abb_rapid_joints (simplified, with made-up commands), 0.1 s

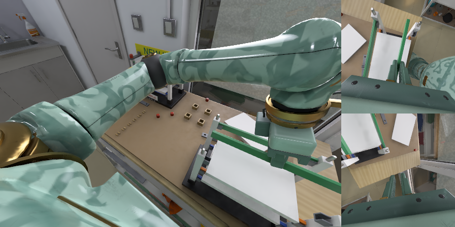R joints 96 60 -61 123 -142 129 102, 447 -272 353, 42 0 -91, 91 2 42, 16. L joints 93 9 -70 110 125 -110 49, 353 -75 298, 3 -33 -94, -100 -7 0, 7. Torso joints 370. Base. Head 34 45. Camera 123 45 559, 58 40 -71, 57 -82 0
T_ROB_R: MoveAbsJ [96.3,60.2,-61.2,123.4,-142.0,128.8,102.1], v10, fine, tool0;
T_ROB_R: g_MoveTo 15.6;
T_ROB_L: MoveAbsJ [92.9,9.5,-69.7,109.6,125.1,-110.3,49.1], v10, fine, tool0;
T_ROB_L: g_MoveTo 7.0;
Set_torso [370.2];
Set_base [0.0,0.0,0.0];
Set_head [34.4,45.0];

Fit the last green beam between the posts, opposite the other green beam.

T_ROB_R: MoveAbsJ [96.2,60.1,-61.1,123.3,-142.0,128.7,102.2], v10, fine, tool0;
T_ROB_L: MoveAbsJ [95.1,6.1,-71.0,112.3,124.2,-107.7,54.8], v300, fine, tool0;
T_ROB_L: g_MoveTo 0.0;
